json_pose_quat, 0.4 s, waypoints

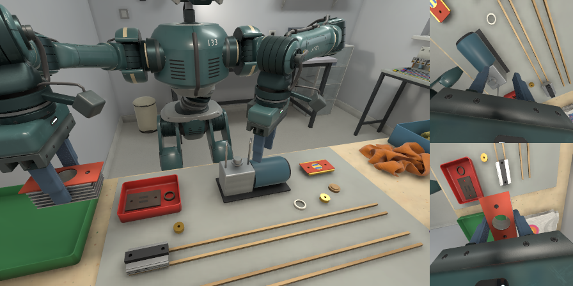R 586 -279 1043, 0 2 -100, 100 0 0, 49. L 514 95 995, 0 0 -100, 67 -74 0, 52. Base. Camera 869 -106 1279, -81 19 -56, 23 97 0
{"right": {"position": [0.586, -0.279, 1.043], "rotation": [0.007, -0.707, -0.707, -0.009], "gripper": 0.049}, "left": {"position": [0.514, 0.095, 0.995], "rotation": [0.002, -0.932, -0.362, -0.002], "gripper": 0.052}, "base": [0.000, 0.000, 0.000]}

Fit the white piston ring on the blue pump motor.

{"right": {"position": [0.586, -0.279, 1.044], "gripper": 0.034}, "left": {"position": [0.548, 0.210, 0.886], "rotation": [0.006, -0.984, -0.176, 0.000]}}
